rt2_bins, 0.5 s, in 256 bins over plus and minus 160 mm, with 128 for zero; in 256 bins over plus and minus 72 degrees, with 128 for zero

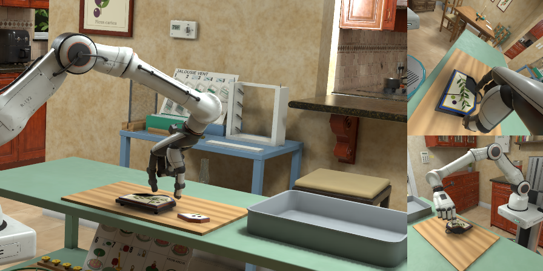R 641 -55 65, 0 -3 -100, -4 100 -3, 52, tips 21 16 177, 21 117 178, 9 62 95, -14 58 83, -31 58 75. Base. Camera -643 -1550 569, 68 71 -17, 73 -68 6

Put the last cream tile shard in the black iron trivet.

0 125 99 135 129 127 87 156 128 129 128 128 128 128 128 128 132 128 128 135 128 127 132 128 128 128
